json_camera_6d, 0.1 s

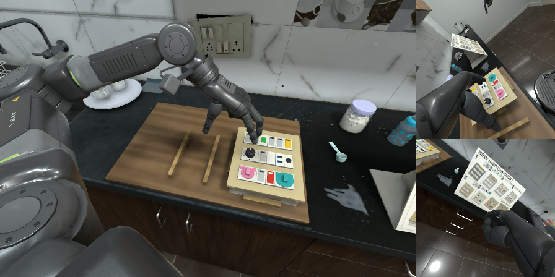R 561 296 141, 2 69 72, 38 -67 64, 0, tips 33 78 95, 28 110 121, 5 40 64, -10 38 59, -22 38 55. L 52 -13 478, 5 70 71, -96 -16 22, 96, tips 15 12 123, 24 -106 124, 6 -106 125, -10 -40 66, -21 -39 60. Base. Head 38 44. Camera 540, -2 -70 -72
{"right": {"position": [0.561, 0.296, 0.141], "rotation": [-0.924, -0.263, 0.278, 0.382, -0.669, 0.637], "gripper": 0.000, "thumb": [0.033, 0.078, 0.095], "index": [0.028, 0.110, 0.121], "middle": [0.005, 0.040, 0.064], "ring": [-0.010, 0.038, 0.059], "little": [-0.022, 0.038, 0.055]}, "left": {"position": [0.052, -0.013, 0.478], "rotation": [-0.264, 0.696, -0.668, -0.964, -0.157, 0.216], "gripper": 0.096, "thumb": [0.015, 0.012, 0.123], "index": [0.024, -0.106, 0.124], "middle": [0.006, -0.106, 0.125], "ring": [-0.010, -0.040, 0.066], "little": [-0.021, -0.039, 0.060]}, "base": [0.000, 0.000, 0.000], "head": [0.662, 0.775]}

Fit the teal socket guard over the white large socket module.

{"done": true}
